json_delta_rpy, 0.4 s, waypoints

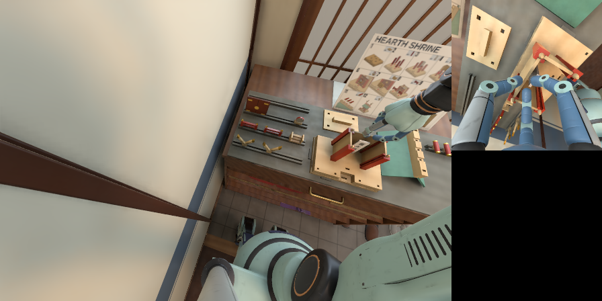R 449 -162 164, 6 2 -100, -100 3 -6, 16, tips 0 -17 147, 14 8 146, -13 8 146. Base. Camera 30 228 641, 40 12 -91, 30 -95 0

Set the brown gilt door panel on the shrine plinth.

{"arm": {"position": {"x": 4.5, "y": 18.9, "z": 10.7}, "rotation": {"roll": -0.3, "pitch": 0.4, "yaw": 8.9}, "grip": 0.21, "thumb": {"thumb_x": 0.0, "thumb_y": -6.0, "thumb_z": 0.0}, "index": {"index_x": 6.0, "index_y": 3.0, "index_z": 0.0}, "middle": {"middle_x": -6.0, "middle_y": 4.0, "middle_z": 0.0}}, "base": {"forward": 0.0, "left": -0.1, "turn_left": 0.0}}
